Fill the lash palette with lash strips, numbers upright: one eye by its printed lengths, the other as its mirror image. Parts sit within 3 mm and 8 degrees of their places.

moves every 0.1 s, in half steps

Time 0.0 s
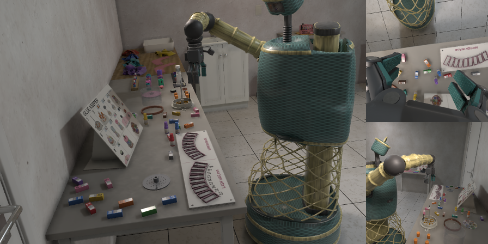C522 R510601626500600501469501405112e529548746

hold
R500494500
R500482500e500482500
R500466500e500464500
R500454500e500454500
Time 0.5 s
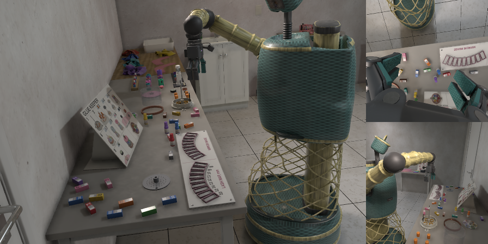C522 R510596626500600501469501405112e529544746

R500446500e503454500
R500454500e501458498
R501460498e500462500
R500462500e500462500
R500464500e499462502
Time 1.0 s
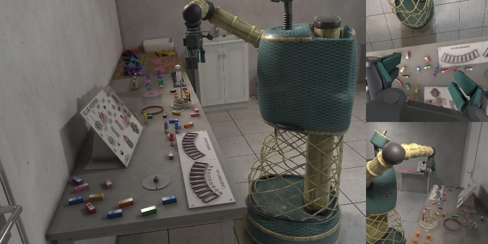C522 R510583626500600501469501405112e529532746

R500476500e496466502
R500490500
hold
hold
hold
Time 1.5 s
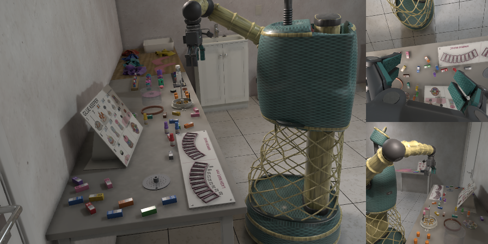C522 R510581626500600501469501405112e529528746

hold
hold
B500500503
B500500509
B500500516
B500500521
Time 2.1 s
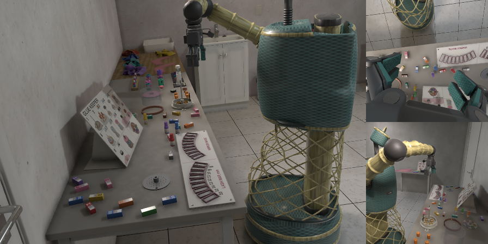C522 R511581623500600501471501404112e527528743

R501500498 B500500527
R501498498 B500500532
B500500538
B500500544
R501500499 B500500549
